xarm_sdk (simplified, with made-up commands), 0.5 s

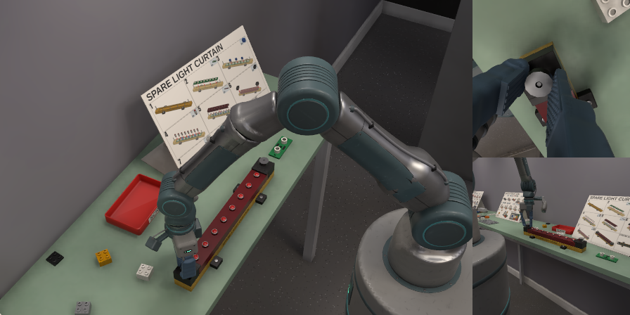R 542 189 66, 0 -1 -100, 69 -72 0, 24. Base. Camera 75 899 1276, 30 -64 -71, -91 -42 0
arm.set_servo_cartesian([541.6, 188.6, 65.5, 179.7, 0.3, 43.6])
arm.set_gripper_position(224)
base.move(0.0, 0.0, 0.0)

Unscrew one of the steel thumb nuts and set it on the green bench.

arm.set_servo_cartesian([545.3, 197.8, 66.1, 180.1, 0.0, 91.4])
arm.set_gripper_position(0)
base.move(0.2, 0.0, 0.0)
